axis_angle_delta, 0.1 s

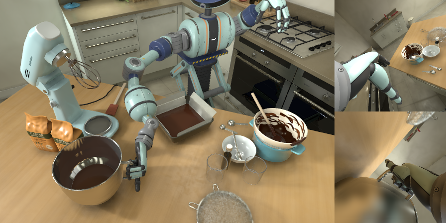R 660 -765 112, 14 -99 -1, 98 14 -12, 0, tips 67 96 78, 23 47 56, 5 45 53, -13 42 48. L 470 -6 395, 0 0 -100, -100 -9 0, 96, tips 15 12 123, 21 -106 124, 4 -106 125, -13 -107 122. Camera 1122 -806 780, -67 33 -66, 47 88 -3

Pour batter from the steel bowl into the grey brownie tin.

right position: -0.2 0.0 -0.4; rotation: -0.98 0.05 -0.21 1.7; gripper: 0.0; thumb: -0.3 -0.1 0.2; index: 0.0 0.2 -0.1; middle: 0.0 0.3 0.0; ring: 0.1 0.2 -0.2
left position: -0.1 0.0 0.0
